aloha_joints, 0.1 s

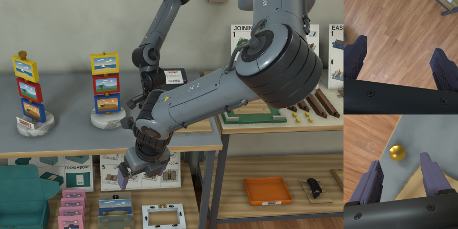R joints 46 14 -105 71 -48 -31 -92, 331 -61 70, 1 1 -100, 80 -61 0, 56. L joints -21 82 -27 116 -31 -14 -131, 287 374 243, 22 -27 -94, -78 -62 0, 94. Torso joints 714. Base. Camera 140 1102 953, 8 -82 -57, -99 -13 4
[-0.366, 1.434, -0.467, 2.031, -0.538, -0.243, -2.282, 1.00, 0.809, 0.252, -1.840, 1.243, -0.844, -0.547, -1.609, 0.59, 0.714, 0.000, 0.000, 0.000]

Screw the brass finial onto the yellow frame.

[-0.366, 1.434, -0.467, 2.030, -0.537, -0.242, -2.283, 1.00, 0.799, 0.223, -1.844, 1.196, -0.852, -0.532, -1.620, 0.59, 0.714, 0.000, 0.000, 0.000]
